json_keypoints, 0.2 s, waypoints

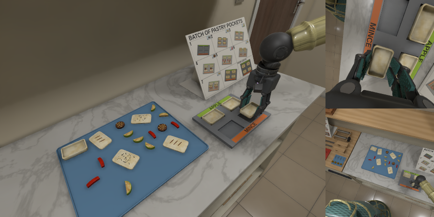R 560 -384 59, 1 2 -100, 100 3 1, 50. Base. Camera 333 173 499, 64 -41 -65, -57 -82 -6
{"arm": {"points": [558.6, -385.8, 179.1, 524.6, -384.9, 58.7, 594.9, -383.1, 59.4]}, "base": [0.0, 0.0, 0.000]}

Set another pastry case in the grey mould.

{"arm": {"points": [558.3, -388.4, 175.1, 524.3, -389.3, 55.0, 593.6, -386.9, 55.3]}}
